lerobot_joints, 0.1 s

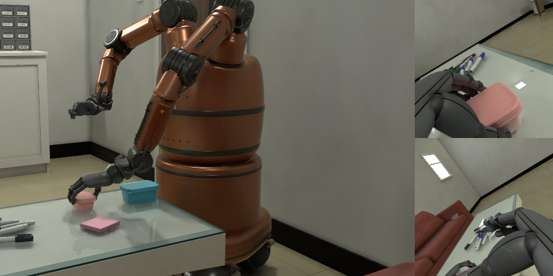R joints 73 87 32 102 63 40 -98, 417 -133 678, 10 99 -6, 99 -10 0, 81, tips 13 -10 103, 18 89 104, 3 90 105, -11 90 102. L joints 31 105 5 58 -51 -39 16, 556 139 451, 28 -41 -87, -95 0 -31, 54, tips 13 -6 105, 18 -73 105, 3 -72 105, -11 -71 102. Torso joints 23. Camera 1173 1721 958, -55 -81 -19, -83 56 1
{"right_j1.pos": 72.6, "right_j2.pos": 87.0, "right_j3.pos": 32.2, "right_j4.pos": 102.1, "right_j5.pos": 62.7, "right_j6.pos": 40.0, "right_j7.pos": -98.2, "right_grip.pos": 100, "right_thumb_x.pos": 12.5, "right_thumb_y.pos": -10.3, "right_thumb_z.pos": 103.3, "right_index_x.pos": 17.8, "right_index_y.pos": 89.0, "right_index_z.pos": 104.3, "right_middle_x.pos": 3.3, "right_middle_y.pos": 89.6, "right_middle_z.pos": 105.3, "right_ring_x.pos": -10.6, "right_ring_y.pos": 89.9, "right_ring_z.pos": 102.2, "left_j1.pos": 31.1, "left_j2.pos": 104.9, "left_j3.pos": 4.6, "left_j4.pos": 58.1, "left_j5.pos": -51.5, "left_j6.pos": -39.2, "left_j7.pos": 16.3, "left_grip.pos": 67, "left_thumb_x.pos": 12.9, "left_thumb_y.pos": -5.9, "left_thumb_z.pos": 104.6, "left_index_x.pos": 17.6, "left_index_y.pos": -73.4, "left_index_z.pos": 105.3, "left_middle_x.pos": 3.0, "left_middle_y.pos": -72.2, "left_middle_z.pos": 105.2, "left_ring_x.pos": -10.5, "left_ring_y.pos": -70.5, "left_ring_z.pos": 102.2, "t1.pos": 23.5}

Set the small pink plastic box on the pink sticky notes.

{"right_j1.pos": 72.6, "right_j2.pos": 87.0, "right_j3.pos": 32.2, "right_j4.pos": 102.1, "right_j5.pos": 62.7, "right_j6.pos": 40.0, "right_j7.pos": -98.2, "right_grip.pos": 100, "right_thumb_x.pos": 12.5, "right_thumb_y.pos": -10.3, "right_thumb_z.pos": 103.3, "right_index_x.pos": 17.8, "right_index_y.pos": 89.0, "right_index_z.pos": 104.3, "right_middle_x.pos": 3.3, "right_middle_y.pos": 89.6, "right_middle_z.pos": 105.3, "right_ring_x.pos": -10.6, "right_ring_y.pos": 89.9, "right_ring_z.pos": 102.2, "left_j1.pos": 31.1, "left_j2.pos": 104.2, "left_j3.pos": 4.7, "left_j4.pos": 59.2, "left_j5.pos": -51.0, "left_j6.pos": -39.4, "left_j7.pos": 15.8, "left_grip.pos": 49, "left_thumb_x.pos": 12.9, "left_thumb_y.pos": -17.9, "left_thumb_z.pos": 104.3, "left_index_x.pos": 17.6, "left_index_y.pos": -66.4, "left_index_z.pos": 105.3, "left_middle_x.pos": 3.2, "left_middle_y.pos": -68.5, "left_middle_z.pos": 104.4, "left_ring_x.pos": -10.4, "left_ring_y.pos": -68.9, "left_ring_z.pos": 102.1, "t1.pos": 23.5}
